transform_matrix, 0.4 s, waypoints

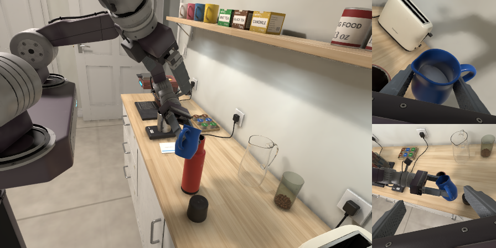R 372 -139 513, 53 43 -73, 45 -87 -19, 110. L 482 -83 286, 9 -93 -36, -84 -26 48, 71. Camera 214 -605 647, 38 80 -46, 92 -38 11
right matrix: 0.720 0.452 0.526 0.372 0.231 -0.871 0.433 -0.139 0.654 -0.191 -0.732 0.513; gripper: 0.110
left matrix: 0.539 -0.838 0.086 0.482 -0.258 -0.261 -0.930 -0.083 0.802 0.479 -0.356 0.286; gripper: 0.071

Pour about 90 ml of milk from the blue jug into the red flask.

right matrix: 0.719 0.453 0.527 0.372 0.231 -0.871 0.433 -0.139 0.655 -0.190 -0.731 0.514
left matrix: 0.539 -0.838 0.086 0.482 -0.255 -0.260 -0.931 -0.082 0.803 0.480 -0.354 0.287; gripper: 0.055
